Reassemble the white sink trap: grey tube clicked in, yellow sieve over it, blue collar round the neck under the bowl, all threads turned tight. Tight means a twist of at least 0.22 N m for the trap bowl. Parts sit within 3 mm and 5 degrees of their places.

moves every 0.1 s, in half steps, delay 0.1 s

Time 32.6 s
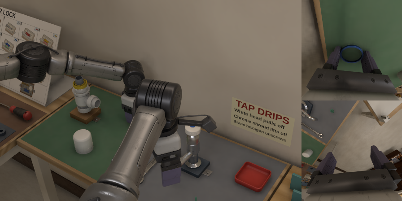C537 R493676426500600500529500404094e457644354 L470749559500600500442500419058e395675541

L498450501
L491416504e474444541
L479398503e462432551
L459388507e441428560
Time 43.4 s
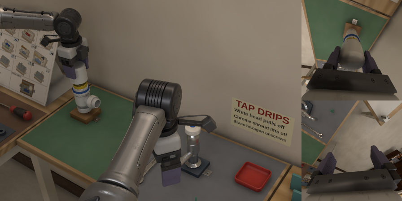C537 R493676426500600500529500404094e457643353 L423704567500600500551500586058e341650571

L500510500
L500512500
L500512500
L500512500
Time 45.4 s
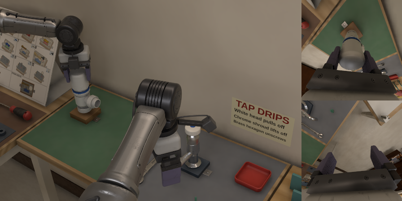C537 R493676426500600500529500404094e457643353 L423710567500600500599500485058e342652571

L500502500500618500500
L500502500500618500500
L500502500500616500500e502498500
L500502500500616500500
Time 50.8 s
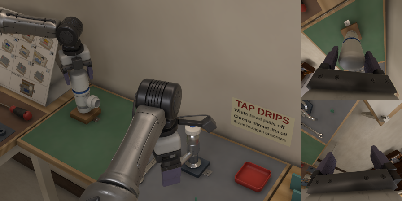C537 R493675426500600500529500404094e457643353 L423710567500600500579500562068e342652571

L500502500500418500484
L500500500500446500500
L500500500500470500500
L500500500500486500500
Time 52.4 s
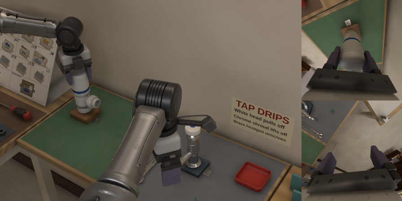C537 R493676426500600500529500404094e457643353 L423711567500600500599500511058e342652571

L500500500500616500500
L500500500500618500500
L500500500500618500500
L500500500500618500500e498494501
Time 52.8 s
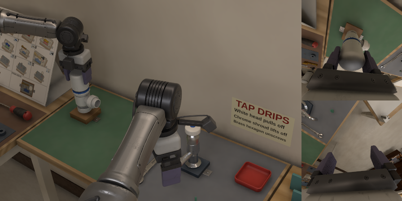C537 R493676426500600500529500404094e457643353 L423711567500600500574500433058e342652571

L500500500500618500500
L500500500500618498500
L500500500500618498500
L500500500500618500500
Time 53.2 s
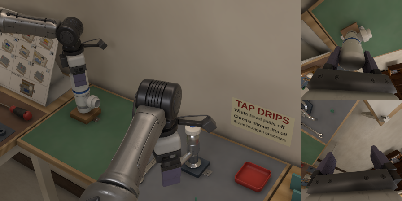C537 R493676426500600500529500404094e457644353 L423711567500600500509500400058e342652571

L500500500500618500500e502496500
L500500500500618500500
L500500500500618500500
L500500500500618500500
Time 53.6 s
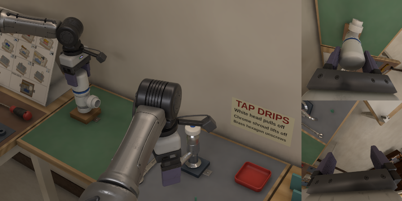C537 R493676426500600500529500404094e457643353 L423711567500600500431500427058e342652571

L500500500500618500500e502498500
L500500500500616500500
L500500500500616500500
L500500500500618500500
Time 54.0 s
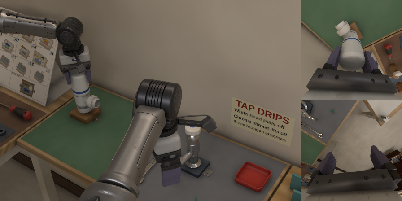C537 R493676426500600500529500404094e457643353 L423711567500600500400500503058e342652571

L500500500500618500500e502496500
L500500500500618500500
L500500500500616500500
L500500500500602500500
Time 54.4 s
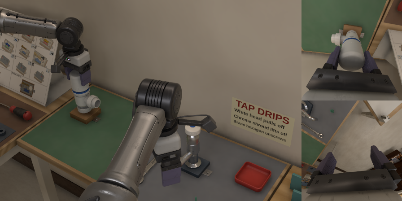C537 R493676426500600500529500404094e457643353 L423711567500600500437500577058e342652571

L500500500500582500510
L500500500500554500500
L500500500500530500500
L500500500500512500500
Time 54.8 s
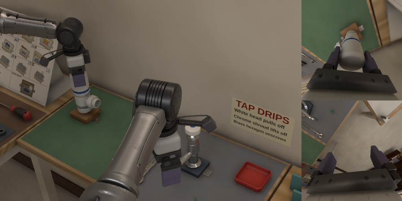C537 R493676426500600500529500404094e457643353 L423711567500600500483500599067e342652571

hold
hold
hold
hold
L500500500500472500500e502494500
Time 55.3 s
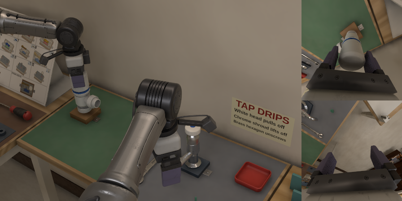C537 R493676426500600500529500404094e457643353 L423711567500600500486500599068e342652571

L500500500500442500500
L500500500500414500500
L500500500500398500500
L500500500500390500500e502498500
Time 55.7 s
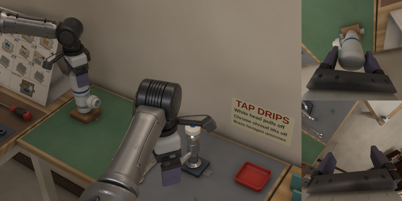C537 R493676426500600500529500404094e457643353 L423711567500600500436500577068e342652571

L500500500500386500500
L500500500500386500500
L500500500500386500500
L500500500500386500500e502496500
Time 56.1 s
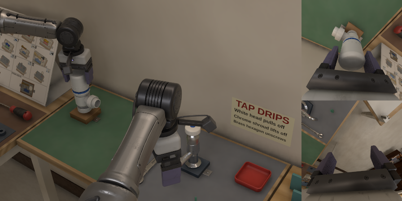C537 R493676426500600500529500404094e457643353 L423711567500600500400500505068e342652571

L500500500500386500500
L500500500500386500500
L500500500500386500500
L500500500500386500500e502498500
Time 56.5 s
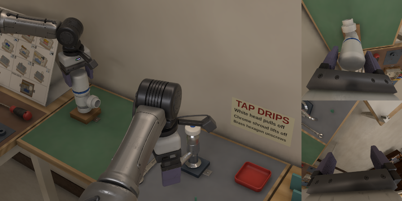C537 R493676426500600500529500404094e457643353 L423711567500600500436500423068e342652571

L500500500500386500500
L500500500500386500500
L500500500500386500500
L500500500500386500500e498496501
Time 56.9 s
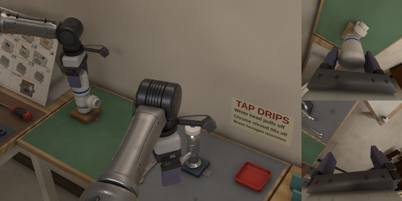C537 R493676426500600500529500404094e457643353 L423711567500600500513500401068e342652571

L500500500500386500500
L500498500500386500500
L500500500500386500500
L500500500500386498500e500500500
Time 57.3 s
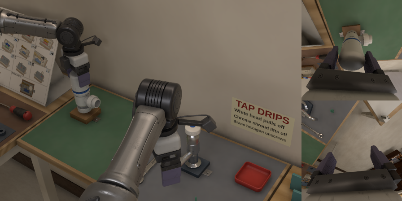C537 R493676426500600500529500404094e457644354 L423711567500600500575500434068e342652571

L500500500500386498500
L500500500500386500500
L500502500498390500500e502498500
L500500500498402500500
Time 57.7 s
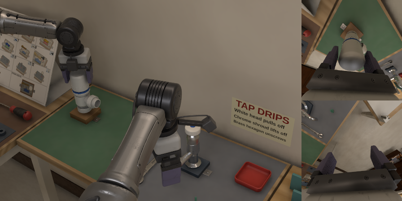C537 R493676426500600500529500404094e457643353 L423711567500600500600500509068e342652571

L500498500500420500484
L500500500500448500500
L500500498500472500500
L500500500500488500500
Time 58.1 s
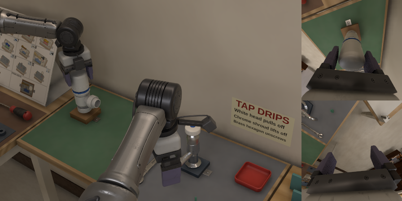C537 R493676426500600500529500404094e457643353 L423711567500600500587500549059e342652571

hold
hold
L500500500500500500493
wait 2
L500500500500528500500
L500500500500558500500
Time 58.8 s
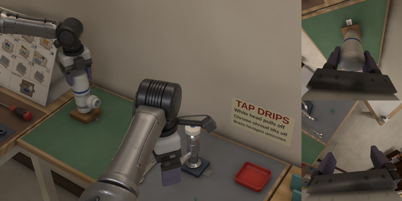C537 R493676426500600500529500404094e457643353 L423711567500600500590500545058e342652571

L500500500500586500500
L500500500500604500500e502496500
L500500500500614500500
L500500500500616500500
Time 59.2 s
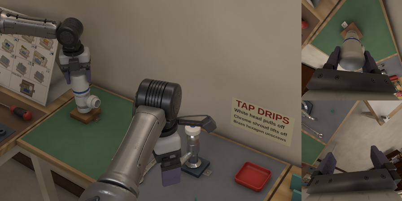C537 R493676426500600500529500404094e457643353 L423711567500600500599500486058e342652571

L500500500500616500500
L500500500500616500500e502496500
L500500500500614500500
L500500500500614500500
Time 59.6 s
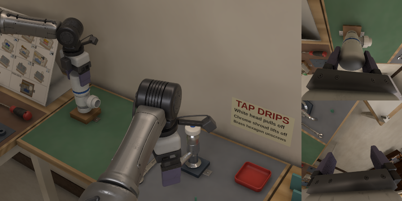C537 R493676426500600500529500404094e457643353 L423711567500600500556500417058e342652571

L500500500500616498500
L500500500500616498500e498496501
L500500500500616500500
L500500500500616500500
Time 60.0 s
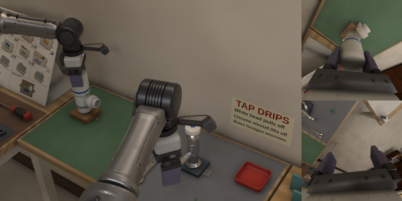C537 R493676426500600500529500404094e457644353 L423712567500600500477500403058e342652571

L500500500500614500500
L500500500500614500500e502494500
L500500500500616500500
L500500500500616500500
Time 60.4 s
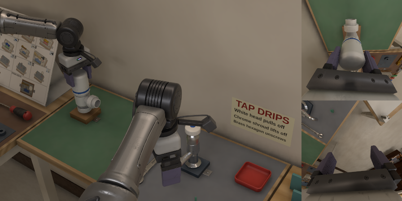C537 R493675426500600500529500404094e457643353 L423712567500600500413500451058e342651571

L500500500500616500500
L500500500500612500500
L500500500500600500500
L500500500500586500500e502496500
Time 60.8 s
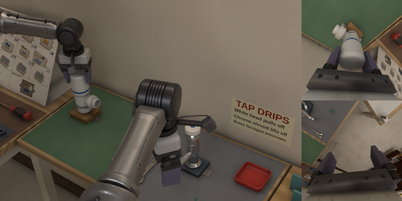C537 R493676426500600500529500404094e457643353 L423712567500600500407500538058e342652571

L500500500500574500500
L500500500500562500500
L500500500500552500500
L500500500500546500500
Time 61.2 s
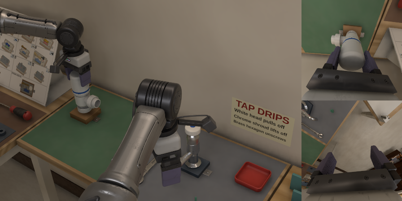C537 R493676426500600500529500404094e457643353 L423712567500600500431500573058e342652571

L500500500500540500500
L500500500500536500500
L498500500500526500500
hold
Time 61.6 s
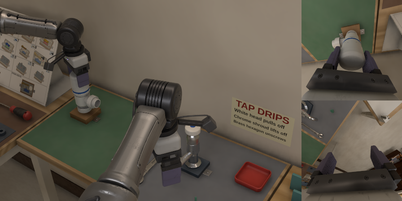C537 R493676426500600500529500404094e457643353 L423712567500600500452500588058e342652571

hold
L500500500500506500511
hold
hold
hold
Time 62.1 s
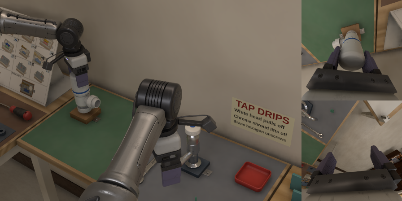C537 R493676426500600500529500404094e457643353 L423712567500600500453500588062e342652571

hold
hold
L500496500500502500515
L500478500
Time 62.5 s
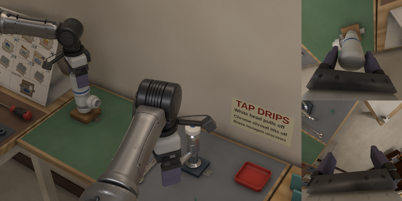C537 R493676426500600500529500404094e457643353 L423712567500600500455500589078e342652571

L499454498500498500500
L491434486500482500500
Re500502500 L482424469500462500500e481474502
L472430451500440500500
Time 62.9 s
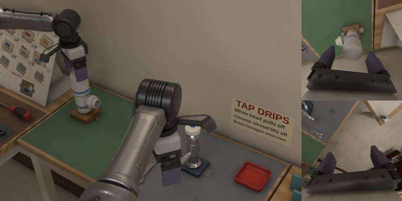C537 R493676426500600500529500404094e457643353 L421699564500600500443500582084e339649571

L465442437500426500500
R500500500 L463460436498428500500
L468470443498442500500
L477482458500464502500
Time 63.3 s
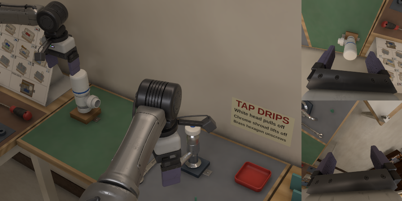C537 R493676426500600500529500404094e457644354 L414690551501600500411501547084e334647571

L484488470500482502500
L491494484
hold
hold
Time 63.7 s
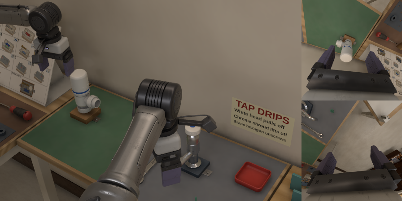C537 R493676426500600500529500404094e457644354 L411688547500600500408500539084e333646571

hold
hold
hold
hold
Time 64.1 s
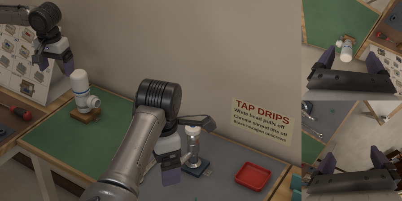C537 R493676426500600500529500404094e457644354 L411688547500600500408500539084e333646571

hold
hold
hold
hold
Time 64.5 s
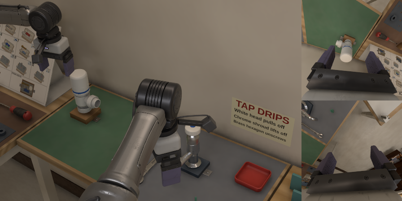C537 R493676426500600500529500404094e457644354 L411688547500600500408500539084e333646571

done
